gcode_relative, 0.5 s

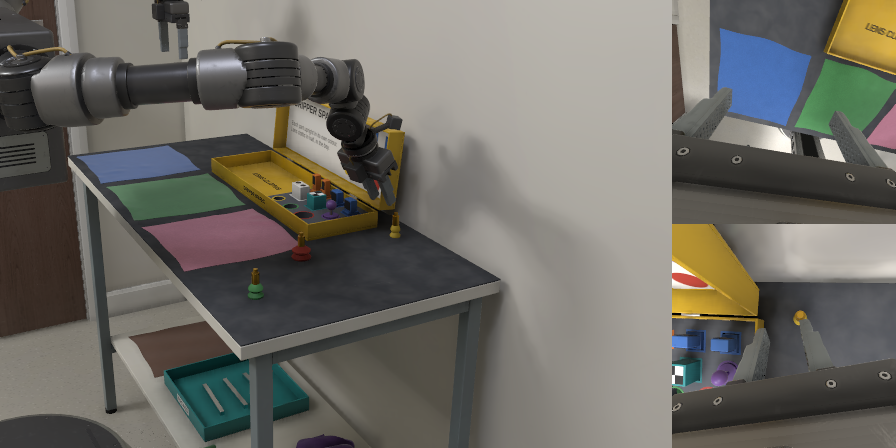R 707 -338 889, 48 10 -87, 21 -98 0, 35. L 541 329 1093, 0 0 -100, 0 -100 0, 110. Base. Camera -215 -1605 1436, 50 78 -36, 85 -53 2

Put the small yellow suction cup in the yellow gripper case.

T1 G91 G1 X16.5 Y-14.0 Z-2.9 A0.0 B-0.2 C0.0 S35.3
